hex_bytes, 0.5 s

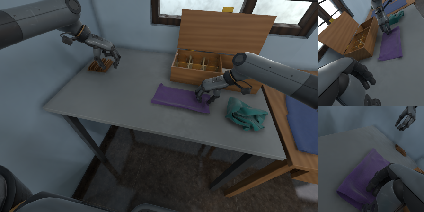R 220 487 464, -6 100 2, -97 -6 23, 26, tips 17 25 124, 25 68 124, 6 68 124, -13 41 66. L -222 352 551, 0 100 0, -95 0 -33, 31, tips 17 -23 123, 26 -71 125, 6 -71 125, -13 -41 66. Base. Head 12 49. Camera 508, 0 75 66, 100 0 0

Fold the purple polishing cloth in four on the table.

8047D174C6E280A80099F8017E87FF8038248008008157FF800800800800800800800800800AD5800800800800800800800800800800800800800800800800800
